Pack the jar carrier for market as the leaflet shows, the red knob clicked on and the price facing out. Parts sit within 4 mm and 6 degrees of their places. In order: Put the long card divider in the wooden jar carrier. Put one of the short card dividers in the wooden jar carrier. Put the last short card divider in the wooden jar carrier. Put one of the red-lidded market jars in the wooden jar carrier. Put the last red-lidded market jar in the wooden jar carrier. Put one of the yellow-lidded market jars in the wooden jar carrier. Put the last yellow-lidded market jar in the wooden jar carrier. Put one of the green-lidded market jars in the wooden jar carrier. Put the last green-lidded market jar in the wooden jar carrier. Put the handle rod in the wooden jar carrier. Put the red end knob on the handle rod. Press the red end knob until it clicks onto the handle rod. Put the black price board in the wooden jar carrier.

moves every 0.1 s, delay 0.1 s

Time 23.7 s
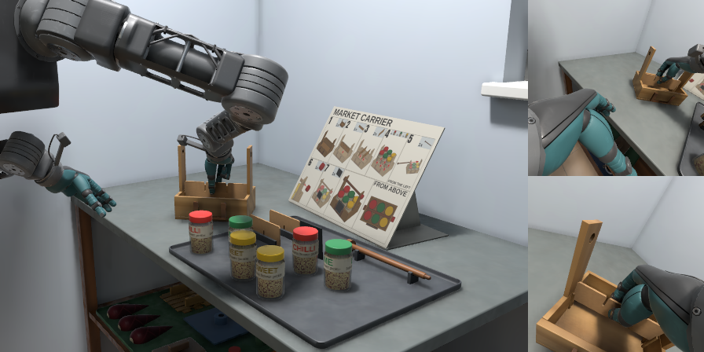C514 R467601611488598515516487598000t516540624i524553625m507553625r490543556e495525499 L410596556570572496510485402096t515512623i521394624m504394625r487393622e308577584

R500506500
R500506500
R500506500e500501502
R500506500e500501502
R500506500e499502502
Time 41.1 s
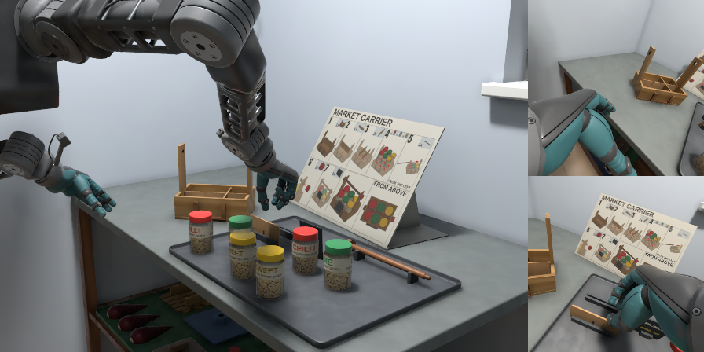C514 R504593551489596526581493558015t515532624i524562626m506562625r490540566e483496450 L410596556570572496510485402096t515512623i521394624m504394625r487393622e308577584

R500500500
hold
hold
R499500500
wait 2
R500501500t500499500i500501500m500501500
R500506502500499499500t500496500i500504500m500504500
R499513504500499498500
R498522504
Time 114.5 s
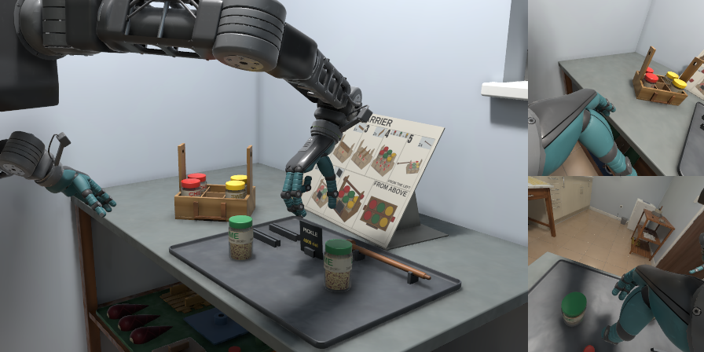C514 R526583512516597483410508457058t515510625i524583626m507583625r490540566e494500468 L410596556570572496510485402096t515512623i521394624m504394625r487393622e308576585

R517500468502520505500
R515504473501517504500
R512509479501514503500
R507510488500508502500
hold
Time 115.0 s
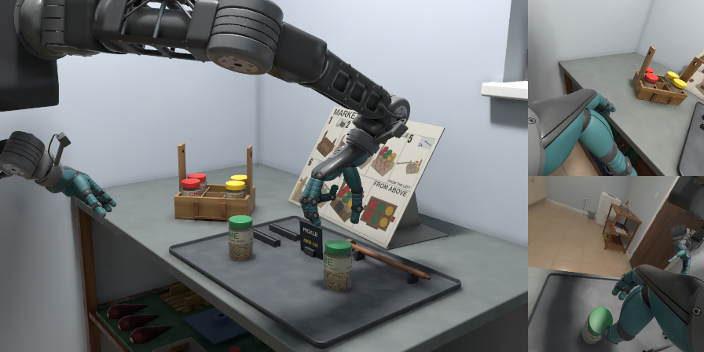C514 R533584498503598482401501488058t515510625i524583626m507583625r490540566e492501465 L411596556570572496510485402096t515512623i521394624m504394625r487393622e308576585

R501501500500500500500
hold
R500500500
R500502500t500498500i500502500m500503500
R501507500
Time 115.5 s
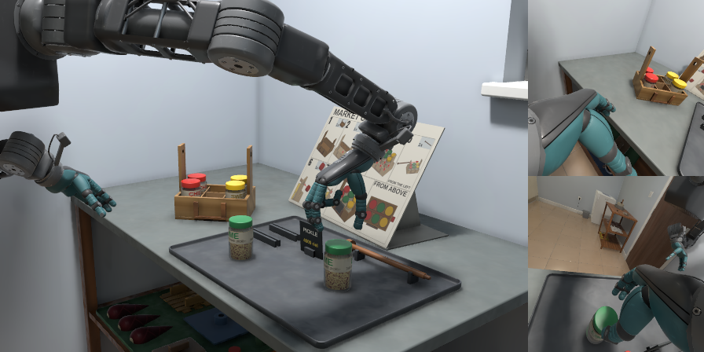C514 R534585497502598482400500490058t515510625i524583626m507583625r490540566e493502466 L410596556570572496510485402096t515512623i521394624m504394625r487393622e308576585

R502513501
R502519500
R501522499
R500521499e505503511
R500516499
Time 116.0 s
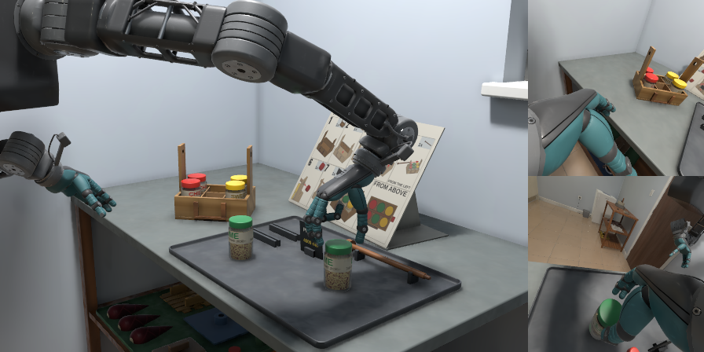C514 R535594497501598482400500490062t515509625i524585626m507585625r490540566e494504470 L410596556570572496510485402096t515512623i521394624m504394625r487393622e308576585

R501508500
R500503499
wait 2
Rt500502500i500498500m500498500
Rt500504500i500495500m500495500
Rt500504500
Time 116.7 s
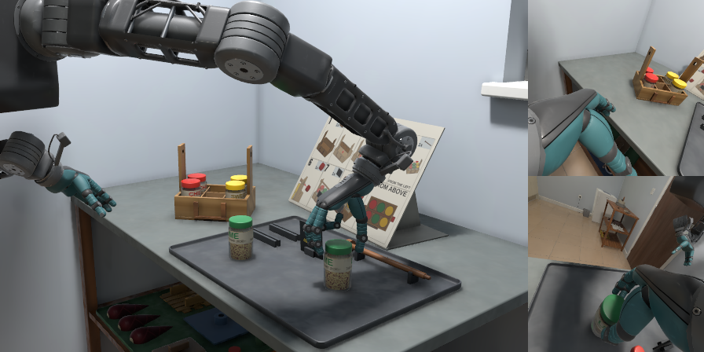C514 R535597497502598482400500490060t515510625i524584626m507584625r490540566e495504472 L410596556570572496510485402096t515512623i521394624m504394625r487393622e308577584

Rt500504500i500495500m500495500
Rt500504500i500495500m500495500
Rt500504500i500495500m500495500
Rt500504500i500494500m499500500
Rt500501500i499499500m500499500
Rt501509499i499496499m500495499r500500498
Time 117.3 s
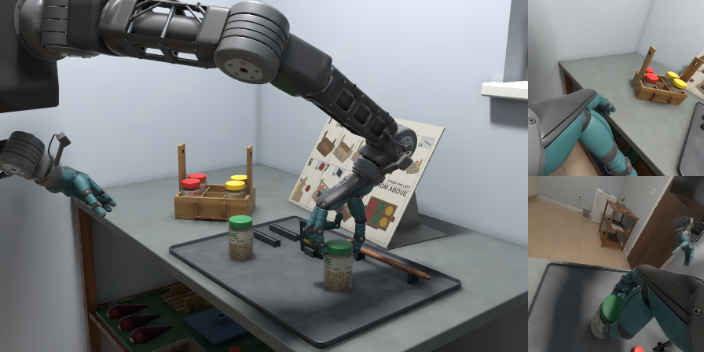C514 R535597497502598482400500490047t515515625i524576626m506578625r490540566e495504472 L410596556570572496510485402096t515512623i521394624m504394625r487393622e308577584

Rt501517497i499492498m500491498r500500497
Rt501521496i499490498m500490497r500500497
R499492501r500500497
R498481502t501521496i499489498m500489497r500500497
R494468509500505500500r500500497
R488459517500510500500t502521496r500500497
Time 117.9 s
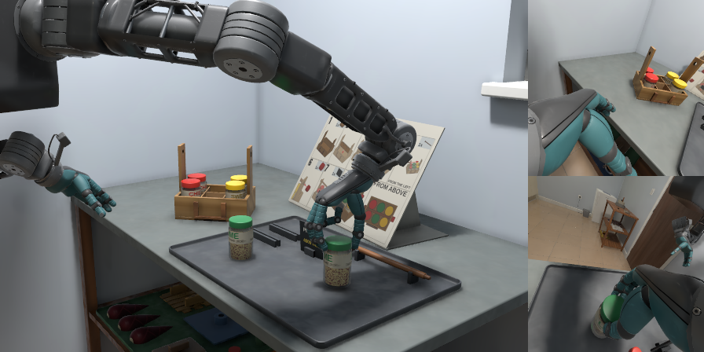C514 R534594497502598482400500490044t515517624i524575625m506576625r490540561e494503470 L410596556570572496510485402096t515512623i521394624m504394625r487393622e308577584

R481457527500514500500
R476461532500517500500r500501497
R472473538500519501500
R470485541500520501500
R468494543500520501500r500501499
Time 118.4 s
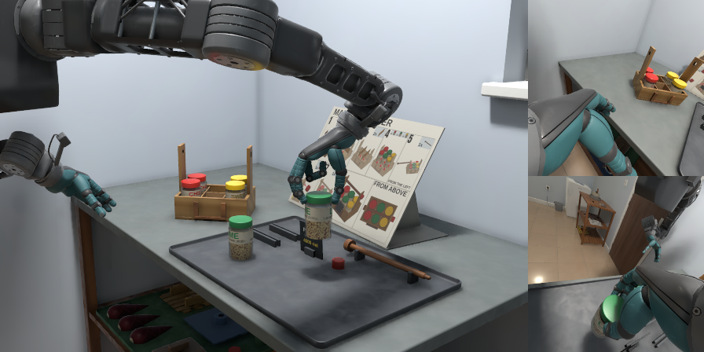C514 R524575510498598482401501515044t515517624i524575625m506576625r490541557e490500462 L410596556570572496510485402096t515512623i521394624m504394625r487393622e308577584

R467498543500520501500
R466500543500520500500
R467500544501520500500
R467500544501520500500
R467500544501520500500
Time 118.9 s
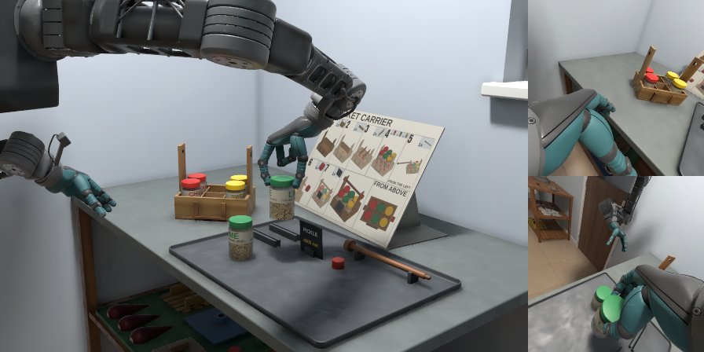C514 R508574532492598483412501547044t515517624i524575625m506576625r490542556e490500461 L410596556570572496510485402096t515512623i521394624m504394625r487393622e308577584

R467500544501520500500
R467500544501521500500
R467500544501521500500e505498508
R466500544501520500500e507497511
R467500544501520500500
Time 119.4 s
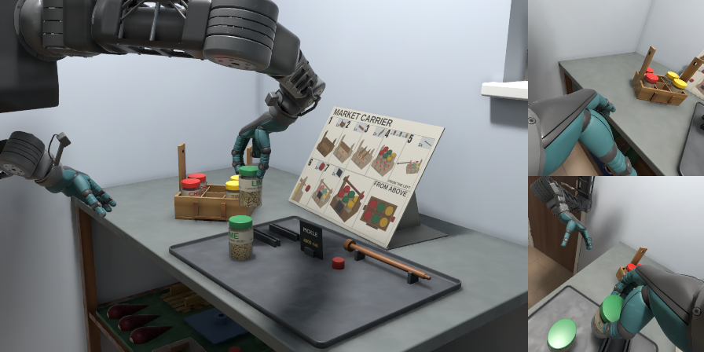C514 R491574554487598487433501575044t515517624i524575625m506576625r490542556e491500463 L410596556570572496510485402096t515512623i521394624m504394625r487393622e308577584

R467500544501520500500
R467500544501520500500
R466500544501520500500
R468500545501520500500t503521496r500501500
R471500546501520500500e512494538
